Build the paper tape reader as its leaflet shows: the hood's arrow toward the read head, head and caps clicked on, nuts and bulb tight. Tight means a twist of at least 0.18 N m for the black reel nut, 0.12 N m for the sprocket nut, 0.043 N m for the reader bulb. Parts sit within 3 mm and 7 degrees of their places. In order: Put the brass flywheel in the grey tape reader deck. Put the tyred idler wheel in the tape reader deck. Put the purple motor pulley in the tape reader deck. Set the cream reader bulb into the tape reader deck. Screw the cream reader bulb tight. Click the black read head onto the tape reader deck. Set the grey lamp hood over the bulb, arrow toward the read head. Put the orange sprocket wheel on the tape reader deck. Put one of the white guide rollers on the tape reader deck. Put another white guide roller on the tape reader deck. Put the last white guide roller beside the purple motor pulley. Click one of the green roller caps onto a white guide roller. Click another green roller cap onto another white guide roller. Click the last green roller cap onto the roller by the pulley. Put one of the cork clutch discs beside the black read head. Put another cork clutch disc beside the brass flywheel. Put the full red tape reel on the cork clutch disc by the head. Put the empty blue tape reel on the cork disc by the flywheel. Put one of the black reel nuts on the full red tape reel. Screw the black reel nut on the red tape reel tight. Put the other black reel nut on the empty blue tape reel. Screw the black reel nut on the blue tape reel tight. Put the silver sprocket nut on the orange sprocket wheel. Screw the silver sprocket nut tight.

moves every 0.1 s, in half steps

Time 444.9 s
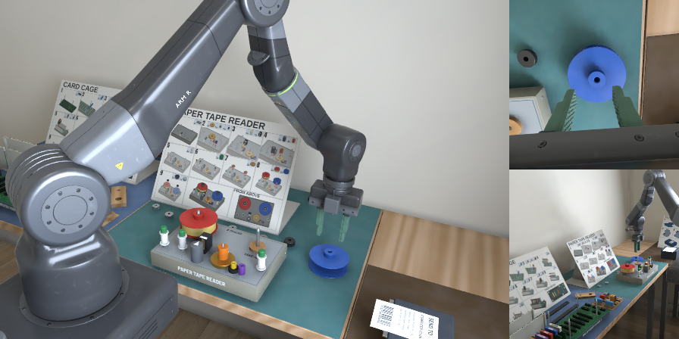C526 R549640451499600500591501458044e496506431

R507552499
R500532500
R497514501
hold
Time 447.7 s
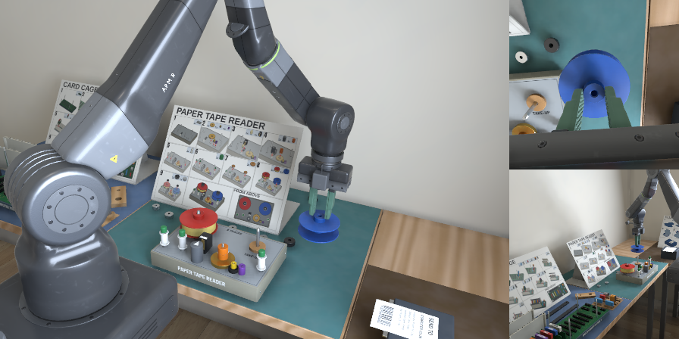C526 R541624451500600500591500458026e484492426

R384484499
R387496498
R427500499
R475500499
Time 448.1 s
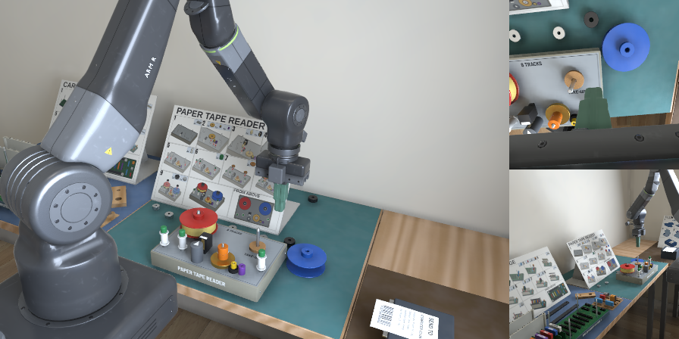C526 R516621451500600500591500458000e471485426

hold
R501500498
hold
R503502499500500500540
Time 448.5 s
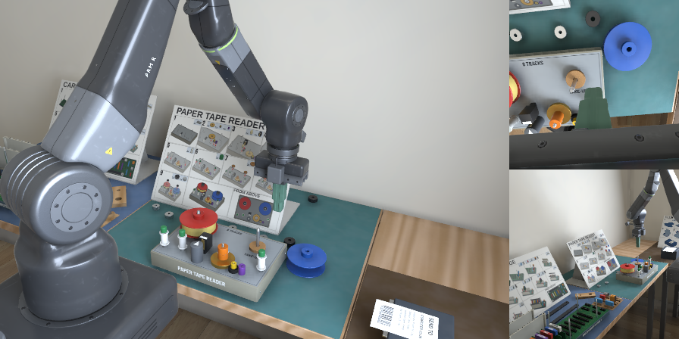C526 R516621451500600500591500458000e471485426

R520518499500500500540
R539540499500500500540
R561562499500500500540
R570578498500500500536
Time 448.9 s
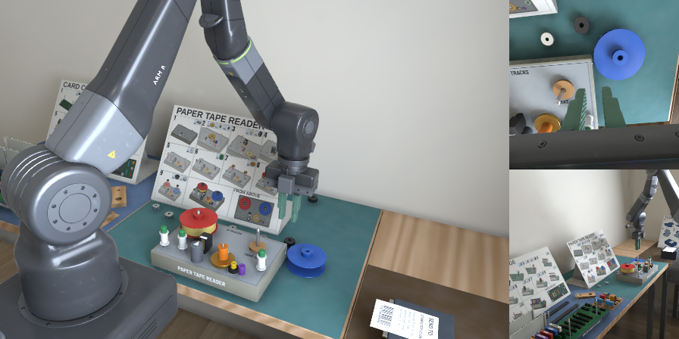C526 R522627451500600500591500458019e480492430

R563580499
R546572499
R527556498
R512538498
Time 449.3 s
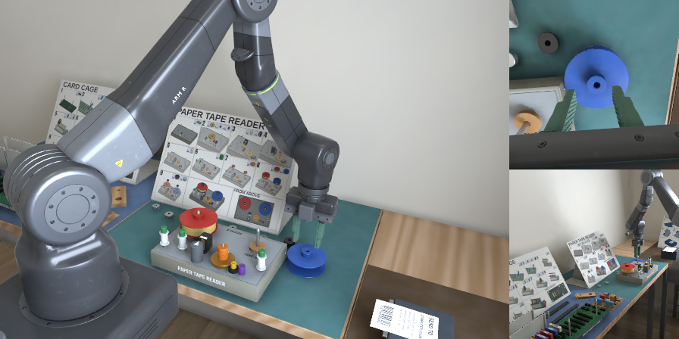C526 R535645451499600500591501458044e493505435

R503518499
R498504499501500498500
hold
hold
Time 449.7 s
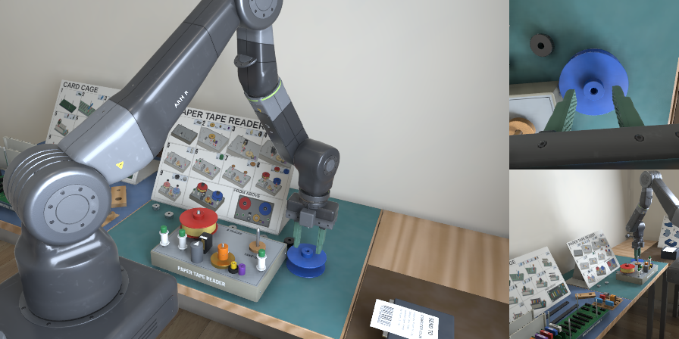C526 R536647451500600500591500458044e494507436

R497514501
R497526501500500500460
R497522501500500500460
R498508499500500500460
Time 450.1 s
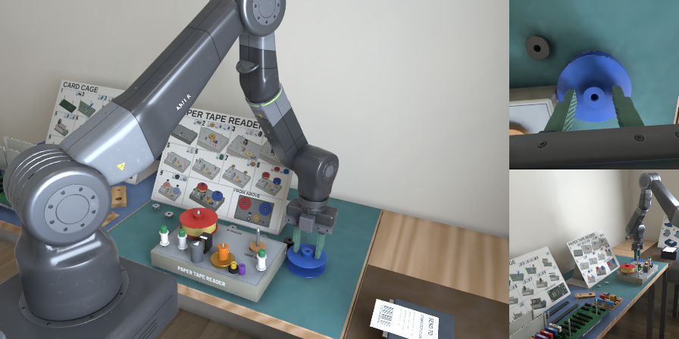C526 R536651451500600500591500458044e495510437

R498500499
hold
R498498499500500500474
hold
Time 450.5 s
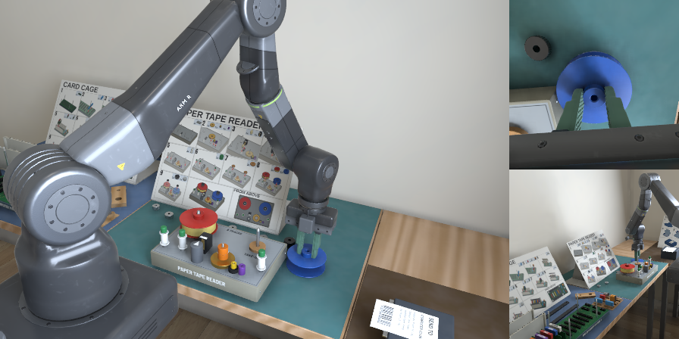C526 R536652451500600500591500458026e495511437

hold
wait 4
R498474499
R498446499
R496414499
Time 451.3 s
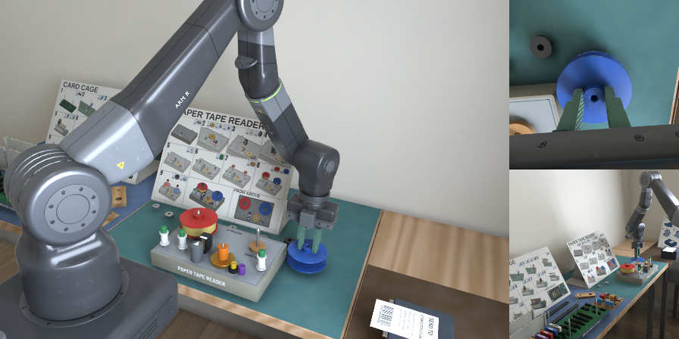C526 R536646451500600500591500458026e493507436

R492398499
R472392500
R446402500
R418432501
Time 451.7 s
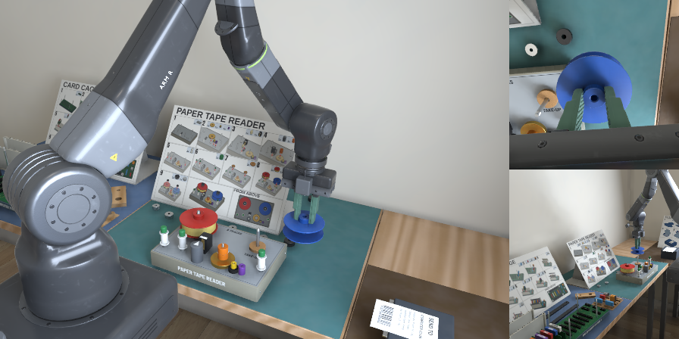C526 R530625451500600500591500458026e481491428

R400464501
R403490500
R416502499500502500500
R440508500
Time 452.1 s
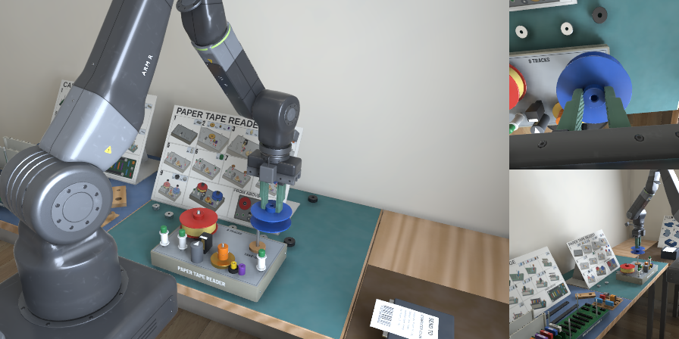C526 R511621452500600500591500458026e468484426

R461510500
R481510499
R494508500
R499502497
